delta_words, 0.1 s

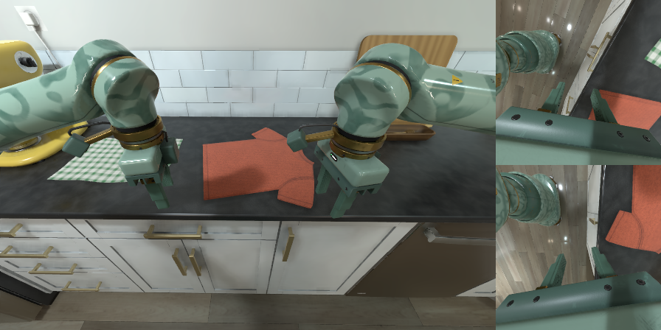R 158 283 234, 1 100 0, -19 0 98, 49. L -167 282 254, 0 100 -1, -19 1 98, 50. Base. Head 0 40. Camera 603, 0 64 77, 100 0 0

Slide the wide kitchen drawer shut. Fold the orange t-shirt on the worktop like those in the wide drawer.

R right 0 L right 0 B521494500
